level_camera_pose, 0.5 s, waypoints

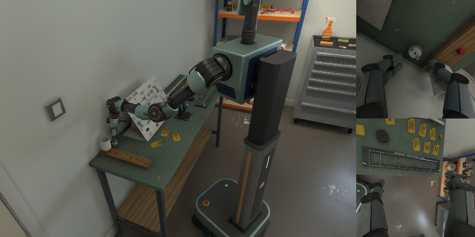R 289 715 1691, -20 86 46, 28 -40 87, 126, tips 0 -75 146, 12 74 147, -12 74 147. L -427 908 1141, -20 98 -4, 20 0 -98, 54, tips 0 36 146, 12 -34 146, -12 -35 146. Base. Camera 979, -2 57 82, 100 3 0
R572679673480586546528460587126t500500500i500500500m500500500 L393727535480598496520500402054t500500500i500500500m500500500 B500500500

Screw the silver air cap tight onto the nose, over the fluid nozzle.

L393740535480598496520500402054t500500499
